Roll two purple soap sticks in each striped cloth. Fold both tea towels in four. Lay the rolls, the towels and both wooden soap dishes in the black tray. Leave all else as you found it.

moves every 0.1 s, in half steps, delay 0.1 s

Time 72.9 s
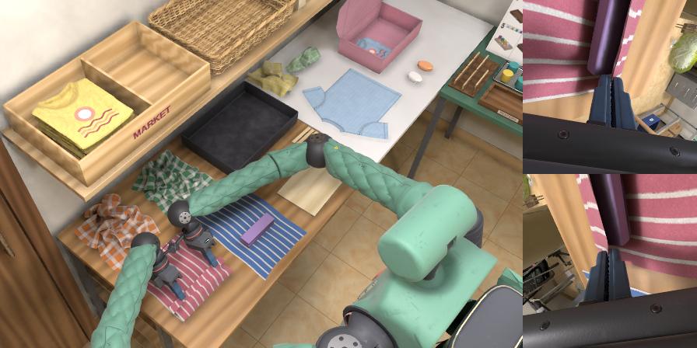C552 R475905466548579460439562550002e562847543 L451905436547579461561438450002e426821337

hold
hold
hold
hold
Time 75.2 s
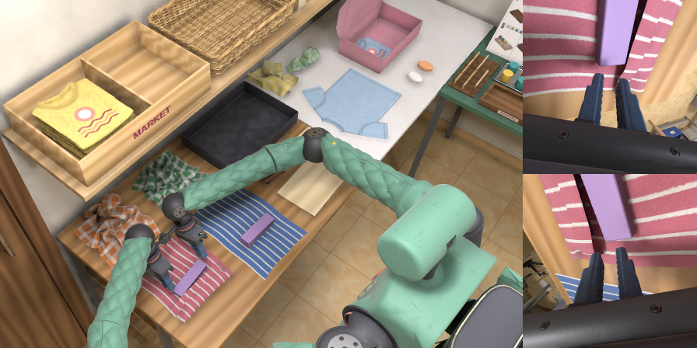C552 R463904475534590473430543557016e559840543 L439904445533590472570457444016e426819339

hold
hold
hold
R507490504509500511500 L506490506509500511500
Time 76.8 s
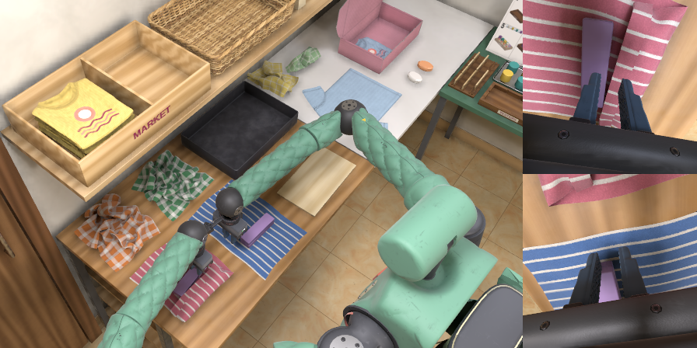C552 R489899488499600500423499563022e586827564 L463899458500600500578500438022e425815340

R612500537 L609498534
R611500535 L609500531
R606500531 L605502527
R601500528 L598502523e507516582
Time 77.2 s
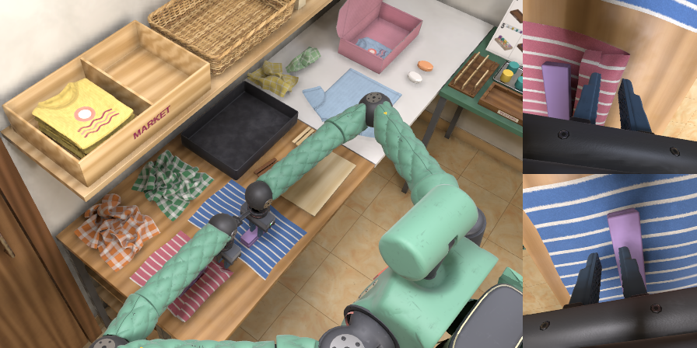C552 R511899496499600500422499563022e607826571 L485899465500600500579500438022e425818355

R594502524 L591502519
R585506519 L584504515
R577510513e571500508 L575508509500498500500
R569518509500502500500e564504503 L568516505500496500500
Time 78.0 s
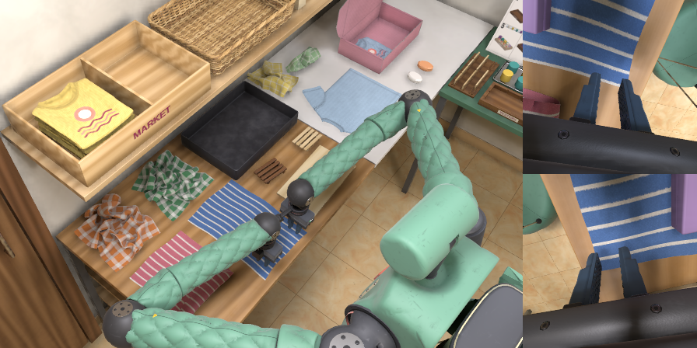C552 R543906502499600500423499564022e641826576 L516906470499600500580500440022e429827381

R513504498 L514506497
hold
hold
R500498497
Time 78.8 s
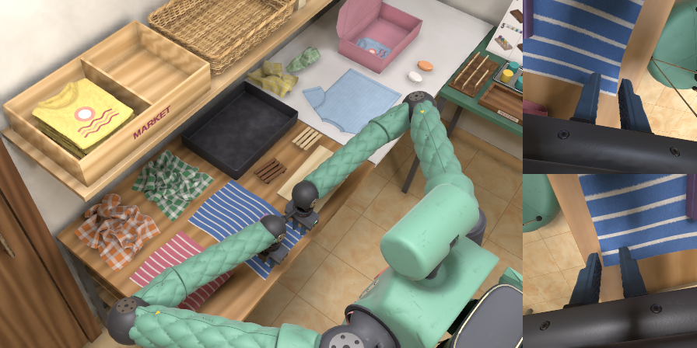C552 R546908503500600500424499565022e645827576 L519908470499600500580500440022e430830384

hold
hold
hold
R500514497 L501514499501498499500
R499530499499500499500 L501530499501496499500
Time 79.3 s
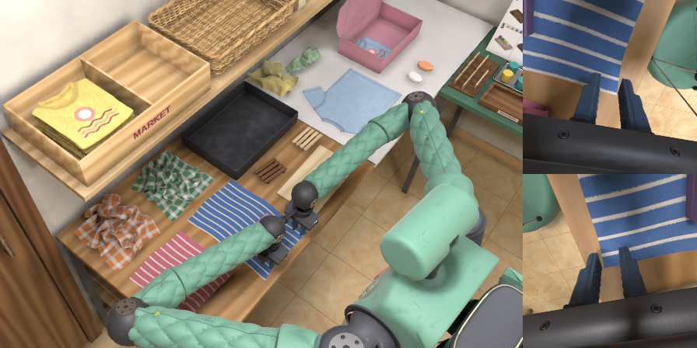C552 R545908502500600500424499565022e644827576 L519908469499600500580500441022e430830384

R497538500 L500538497500494500500
R494532503 L500534500500494500500
R497522500 L501522499
hold
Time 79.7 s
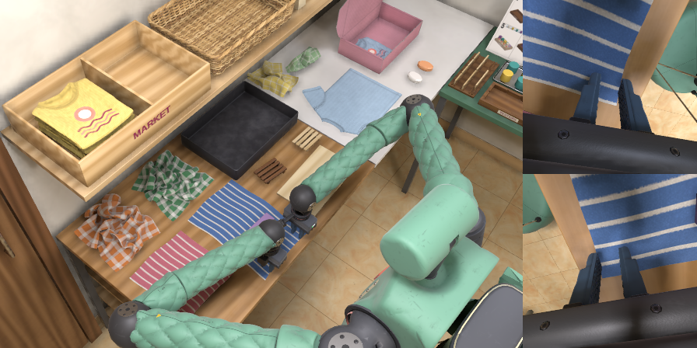C552 R545915503500600500424501565022e643831575 L519915470500600500582500443022e431834383

hold
hold
hold
hold
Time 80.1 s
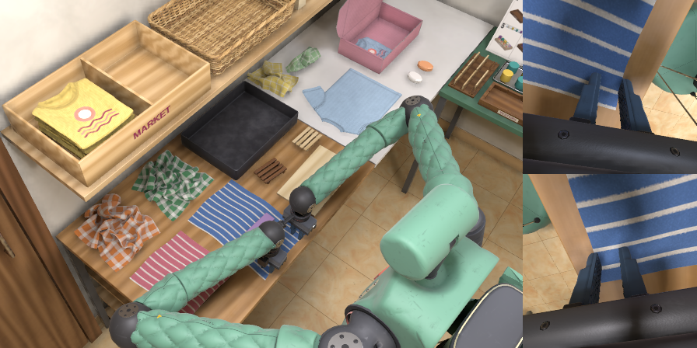C552 R545916503500600500424500565022e643832575 L519916469500600500583500444022e431835383

L500500497
R500500497 L500502497
R500502497 L500502497
R500504497 L500502497
R501504499 L500504497
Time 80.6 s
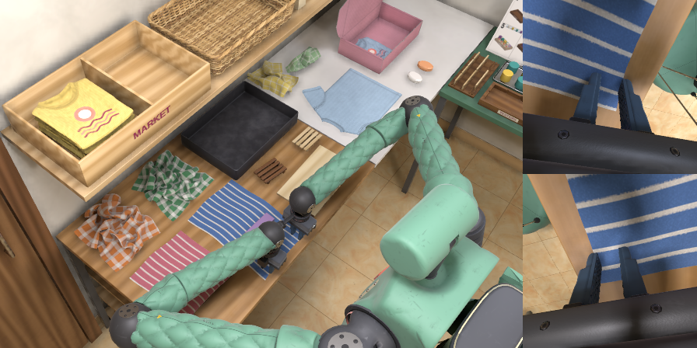C552 R545916503500600500424500565022e643832575 L519916469500600500583500444022e431836383

R501502499 L500504497
R500504497500502500494 L500504497500500500494
R497504500 L497504500
R496504501500500500490 L496504501500500500490
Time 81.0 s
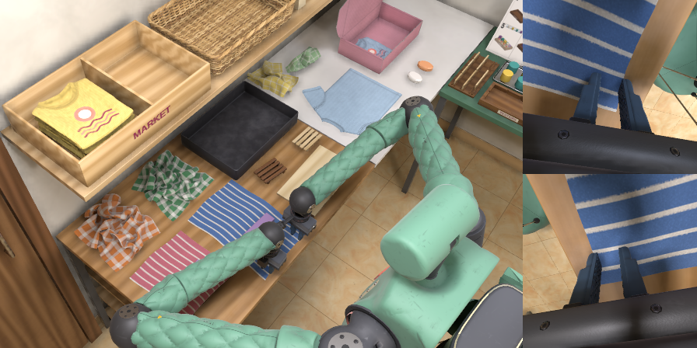C552 R545917503500600500424500565022e643832575 L519917469500600500583500444022e431836383

R496502501 L496504501
R496502501500500500494 L496504501501500501494
R496502501 L496504501
R496502501500500500495 L496502501500500500495
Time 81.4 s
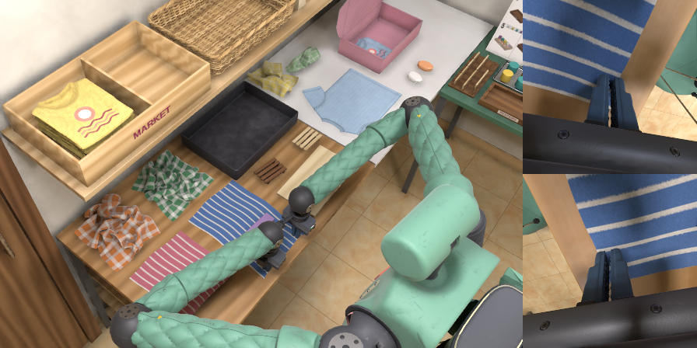C552 R544917503500600499424500565004e643832575 L518917470500600500583500444004e431836383

R496502501 L494502503
R496502501
hold
hold
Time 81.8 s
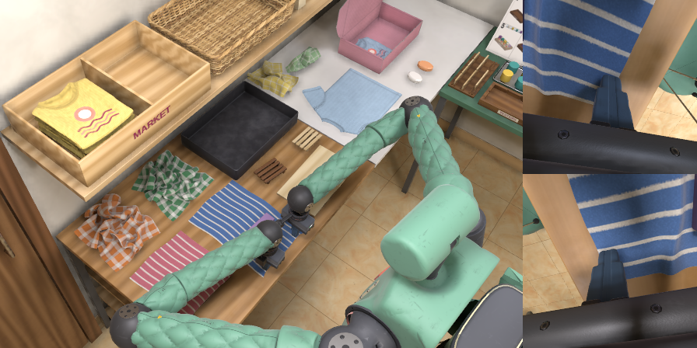C552 R543917504500600499424501565000e643832575 L517917471500600500583500444000e431836383

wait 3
R497490500501500501510 L494492500501500501510
R493482504501500501522 L492484503501500501522
R490482507 L490482507500502500500
R490488507500498500520 L490488507500504500512
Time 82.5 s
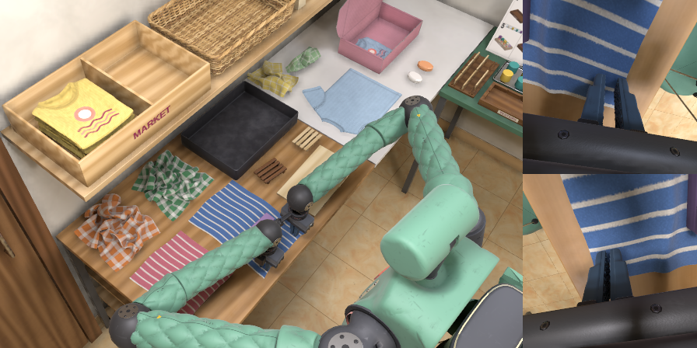C552 R542916505500600500424500565014e643831575 L516916471500600500583500444022e431835383

R490494507 L489494506500506500500
R490496507503498500506 L489498506500506500506
R492500506 L490500504500506500500
R496502501 L496502501
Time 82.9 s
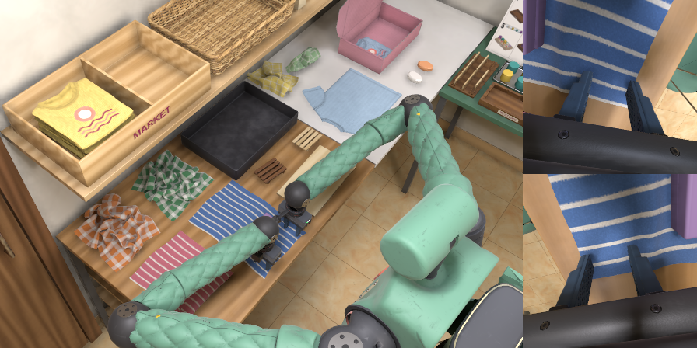C552 R540914507500600500423500564040e642830575 L514915473500600500581500441040e431833383

R499506499 L499506499
R500510497 L500510497
hold
hold
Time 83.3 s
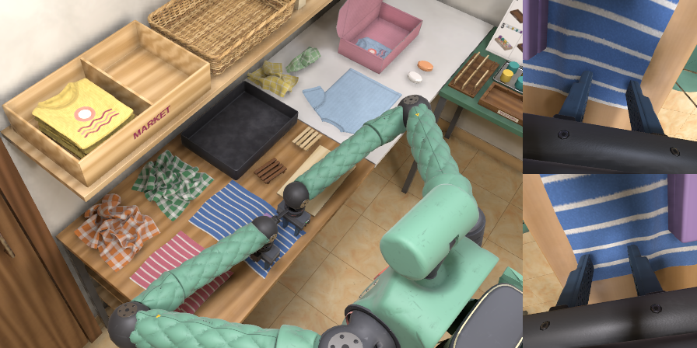C552 R540916508500600501423499564040e641831575 L513916474500600500580500439040e431834383

L501498499
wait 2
R500500497 L500500497
R500502497 L500502497
R500504497 L500504497
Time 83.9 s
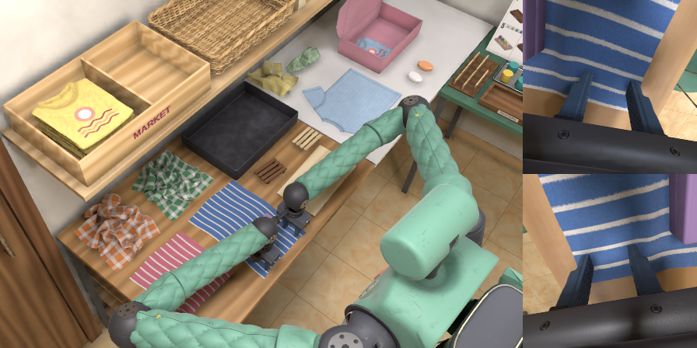C552 R540916508500600501423499564040e641831575 L513917474500600500580500440040e431834383

R501504499 L500504497
hold
R501504499500500500493 L500504497500500500493
hold
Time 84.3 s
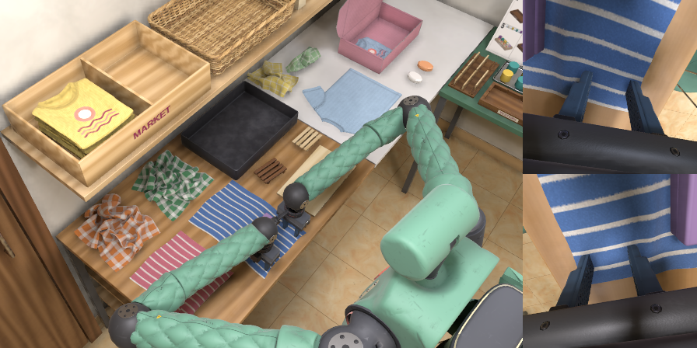C552 R540917508500600500423500564040e641832575 L513917474500600500580500440040e431834383

R500502497 L499504499
R499502499
R499502499501498501494 L499502499501500501495
hold
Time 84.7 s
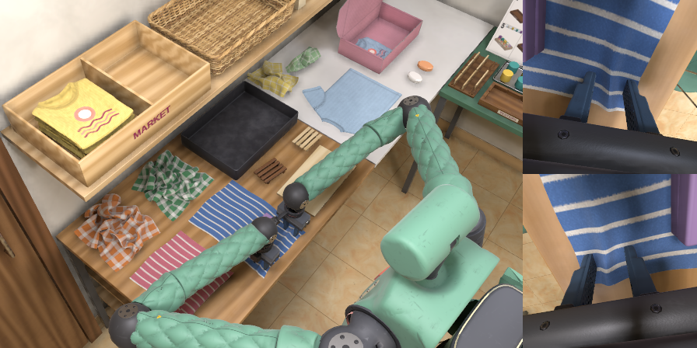C552 R540917507500600500423500564034e641832575 L513917474500600500580500440033e431834383

R500502500501500501494 L499502499500500500493
hold
R499502501500500500494 L499502499500500500495
L499504499
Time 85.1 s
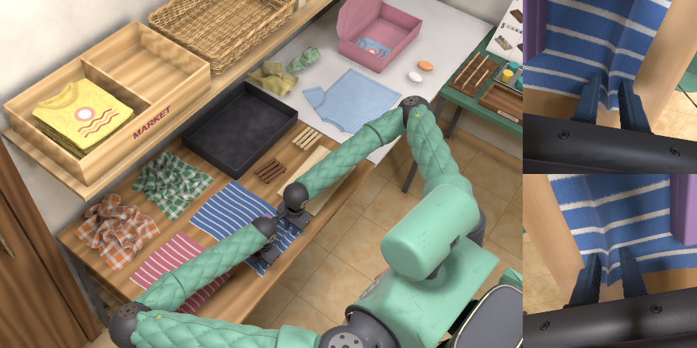C552 R540917508500600500423500564022e641832575 L513917474500600500580500440022e431834383

R499502499501500501494 L499502499501500501493
R499502499
R499502499500500500497 L499502499500500500497
R499502499500500500500 L499504499
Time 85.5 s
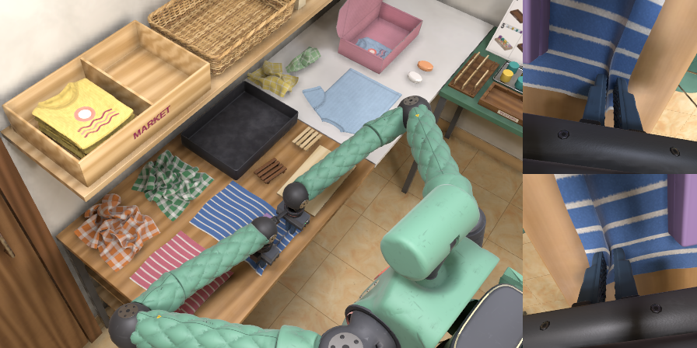C552 R539917508500600500423500563010e641832575 L513917474500600500580500440010e431834383

R497502500501500501495 L499504499500500500495
L499502499
hold
R500502500500500500500
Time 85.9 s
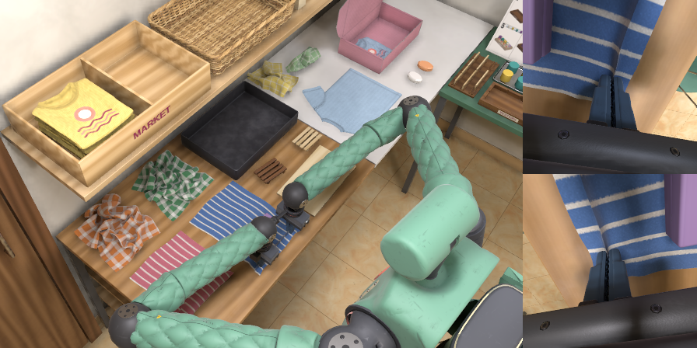C552 R539917508499600500423499563002e641832575 L513917474500600500580500440002e431834383

hold
hold
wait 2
R497486503500500497500 L494486506501504499500
R493470510499498496500 L487470513499506496500
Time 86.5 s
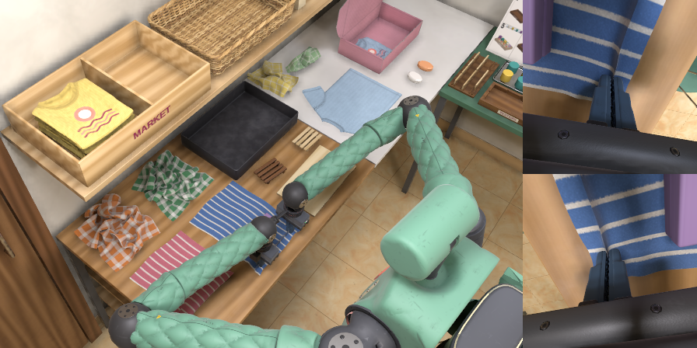C552 R539917508500600500423500563002e641832575 L513917474500600500580500439002e431834383

R487456513493498490500 L482456516494504492500
R486456511489500486500 L483456512489502486500
R480458512486500483500 L483460512486500483500
R479468513486500480500 L482468513484500482500
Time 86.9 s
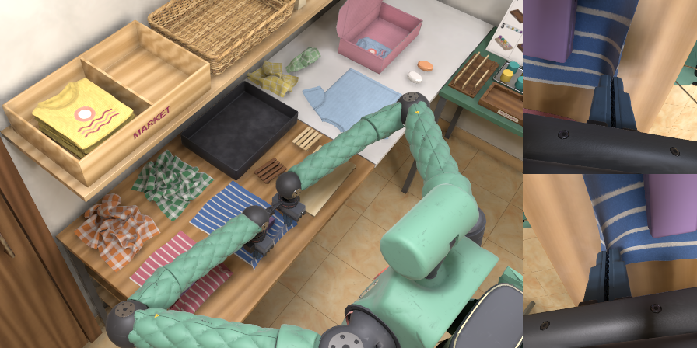C552 R536909511507600494423509563002e639828576 L509909478507600495578491438002e430831383

R479476513486500480500 L480476514487500482500
R479478513484500482500 L480480514486500480500
R482482513484500482500 L480484512486500480500
R482486513486500480500e459498496 L482486513484500482500e503504514
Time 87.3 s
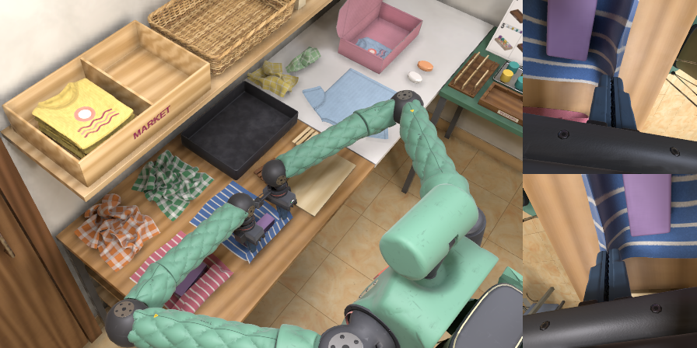C552 R532904514520596483425526561002e634826576 L505905481521597484575474440002e430830383

R483490512486500480500e452500495 L483490512484500482500
R483492512486500480500 L483492512484500482500
R485498510484500482500 L485496510486500480500
R486496509486500480500 L485496510486500480500
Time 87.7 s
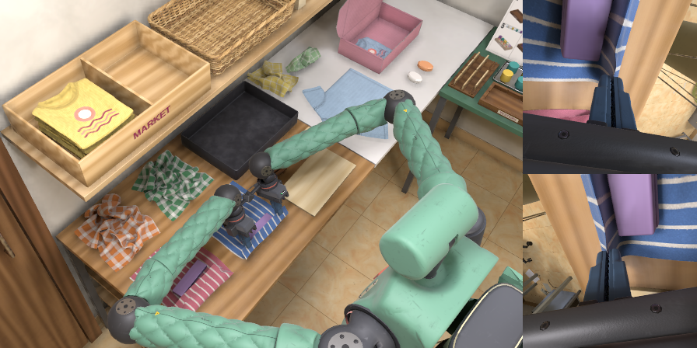C552 R528903517533590473430543557002e627826575 L501903484533591474571458443002e431830385

R487498510486500480500 L486500509484500482500
R486498509486500480500 L486500509484500482500
R486502509484500482500 L486502509484500482500
R486504509486500483500 L486504509486500480500
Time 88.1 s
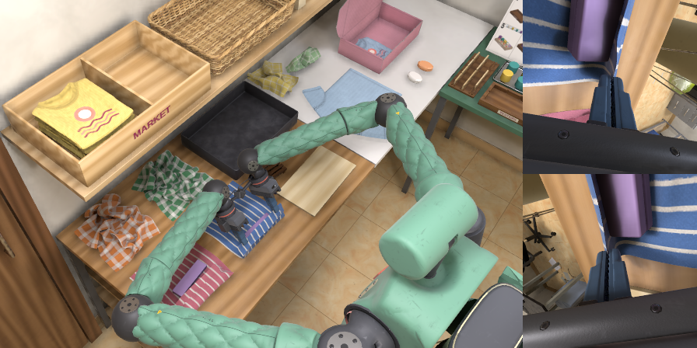C552 R525903520545582464437558552002e620828574 L498903486545582464564443449002e432834388

R485508510486500480500 L486510509486500480500
R486510509487500482500 L486512509486500483500e516524532
R490508504491500489500 L492508506490500490500
hold
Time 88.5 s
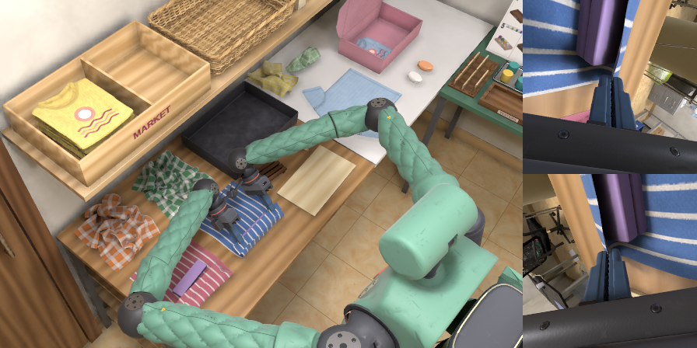C552 R522906522555571456445570545002e613832572 L495906489555571456556430456002e434839392

hold
hold
hold
L499498499
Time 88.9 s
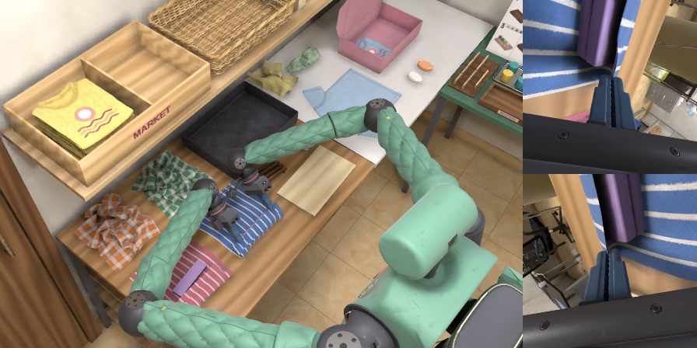C552 R522906522555571456445570545002e612833571 L495906489555571456556430456002e435839393

L497500500
hold
hold
L500496497
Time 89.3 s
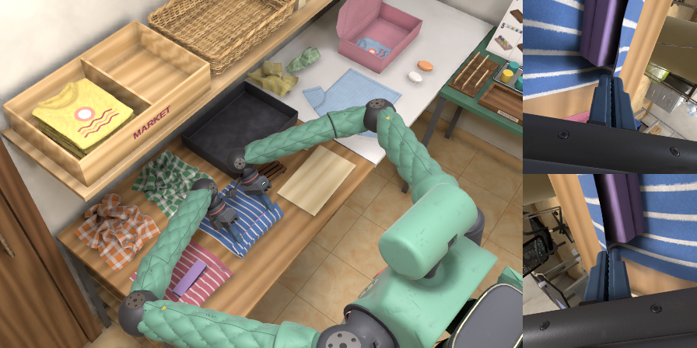C552 R522906522555571456445570545002e612833571 L495906489555571456556430456002e435839393

hold
hold
hold
R501498499500500500532 L500498497500500500532
hold
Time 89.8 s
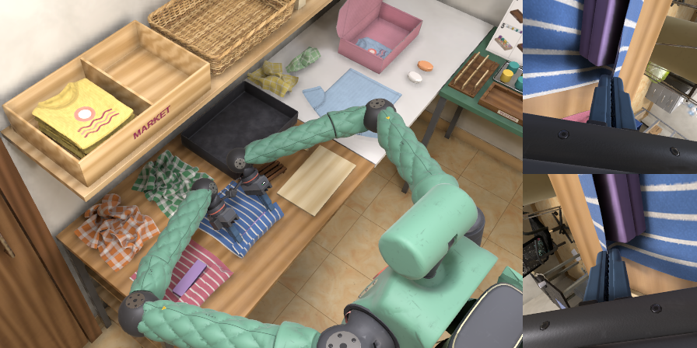C552 R522906522555571456445570545002e612833571 L495906489555571456556430456002e435839393

hold
R500496497
hold
hold
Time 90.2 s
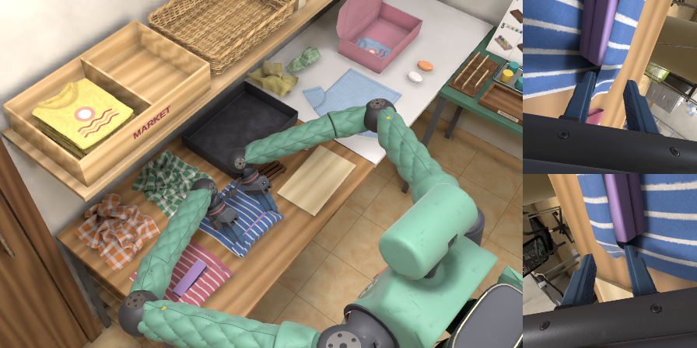C552 R522906522555571456445570545034e612833571 L495906489555571456556430456034e435839393

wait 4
L503496497
hold
L503496497
hold
hold
hold
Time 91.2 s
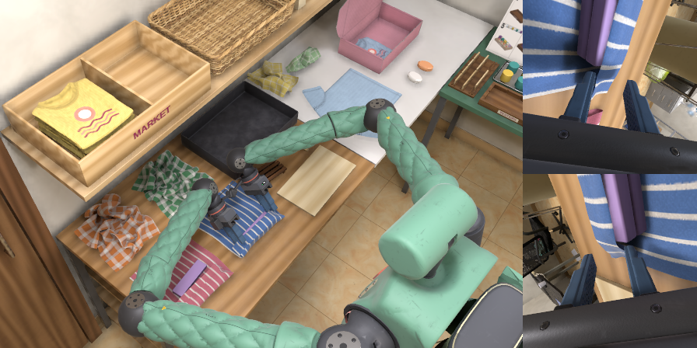C552 R522906523555571456445570545034e612833571 L495906489555571456556430456034e435839393

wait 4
R489478506e476492496 L490478507
R479458516e470482496 L479460516
R468452524504500504500e470480496 L469454523504500504500
R466464526509500511500e477482497 L464464526510500513500
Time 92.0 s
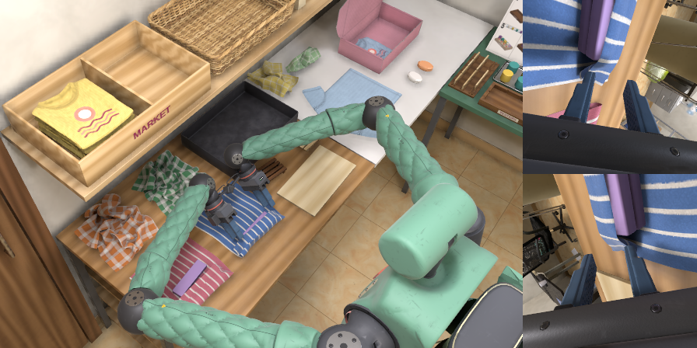C552 R519901525555571456445570545034e611830572 L492901491555571456556430456034e435837394

R458470532516500518500e479476499 L458470532516500518500
R454476536520500522500 L454474536519500524500
R452484537522500527500 L452484537522500527500
R452492535523500528500 L452492537523500528500
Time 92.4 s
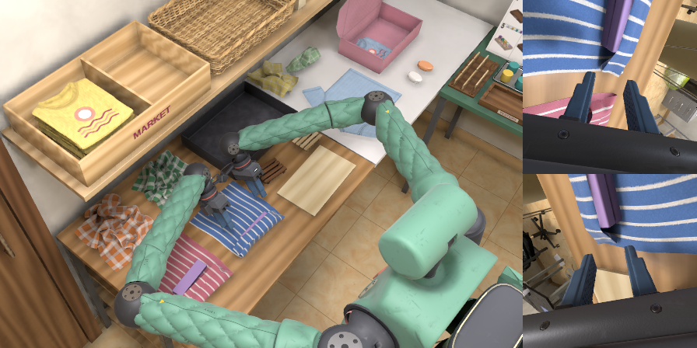C552 R510896532545582464436557552034e609825572 L483896498544582464565443449034e433830395

R455500535523502528500 L455502535523500528500e500478511
R455504532523502528500 L459504533523498528500e500478511
R457508530524502527500 L461508532523498528500
R457508527524502527505 L461510532523498528505
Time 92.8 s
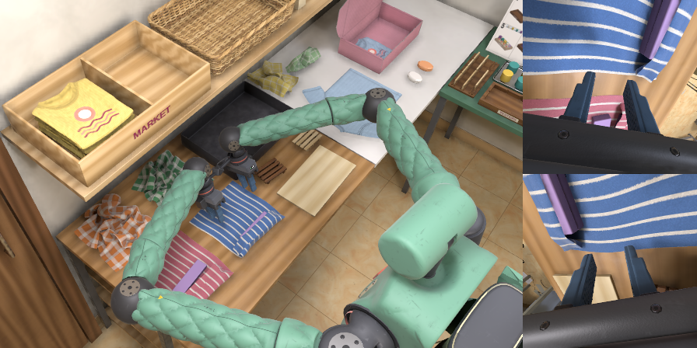C552 R501896539527594478428535560034e609822572 L474896506527594479574466442034e433824395

R456512527523504528500e489500497 L461512532523498528500
R458514529523504528500 L459512533523496528506
R458516529522502527500 L458514532520496525500
R458520526519502521500 L458520532517498522500
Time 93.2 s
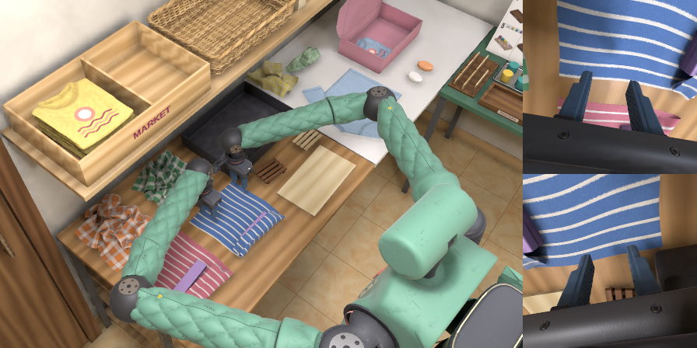C552 R492899546509599493425511565039e610820573 L466900513509599494580490440040e432821395

R458530526511502514500 L457530530e510514524
R464536523 L458538526503500506500e513520527
R479526516 L472526514501500501500
R490508504 L490510504
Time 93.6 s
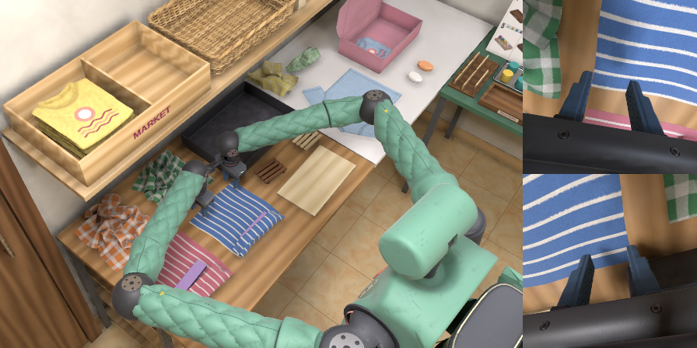C552 R484906551501600500425501566039e607823572 L457906519501600499580499440040e433822397

hold
hold
R503496497
hold
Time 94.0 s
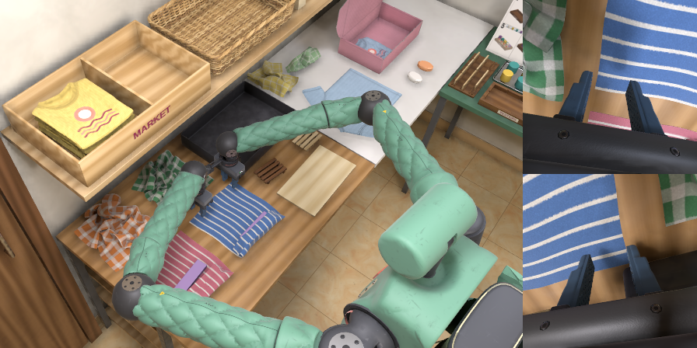C552 R484906551500600500425500566039e606824571 L457907519500600500580500440040e433823398

R513488487500498500494 L514486491500502500493
R534466468500494500500 L542464477500504500500
R552454450503494503491 L566452464501506504490
R561462443507494507500e540486511 L576462457506506508500e494486489
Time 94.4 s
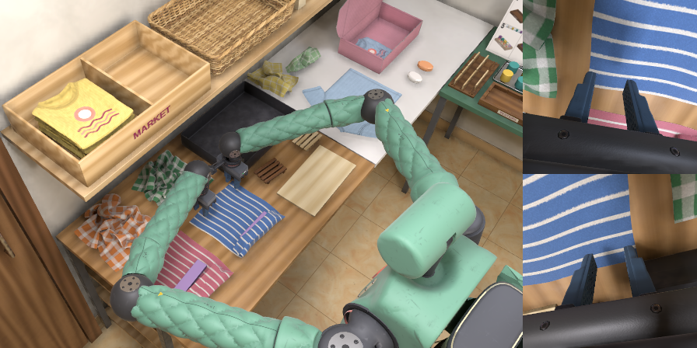C552 R488903548500600500423500564030e609823572 L462903517500600500579500439030e433822396

R561480440510496513500e544492509 L576482454511502514500e493490485
R561490440514498517500 L574492452514500517500
R563496436517500520500 L576496451516500521500
R564498434517500522500 L577496450516500521500
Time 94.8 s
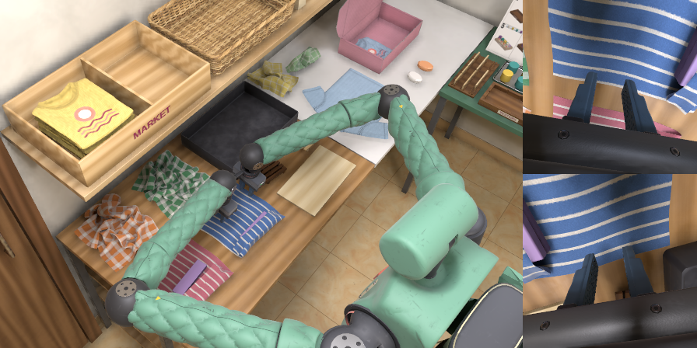C552 R500899536490599509423487562030e620820575 L477899508489599508577513438030e431818392

R564496434517500522500 L579494448519500521500
R560494438517500522500e540512502 L571494450519500521500e503502506
R554494444519500521500e531512500 L563496455519500524500e502504513
R550498451520500522500e527520498 L556498460519500524500
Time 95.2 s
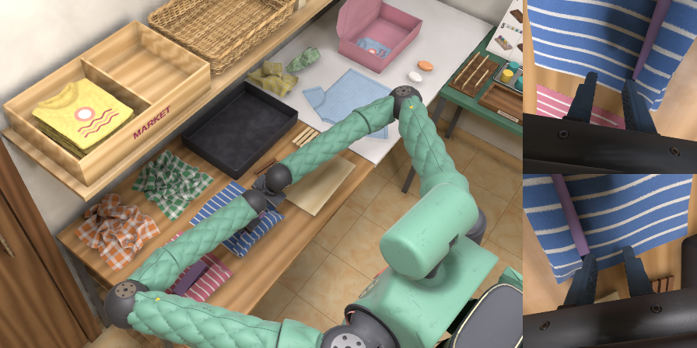C552 R513899523474594521427466559030e631822576 L492898498474594521574534441030e430818390

R545504457520500525500e528530497 L552504464519500524500
R542510460520500525500 L548508465520500525500
R539514463520500525500 L545514468522500527500
R538516467523500525500 L541518470522500527500
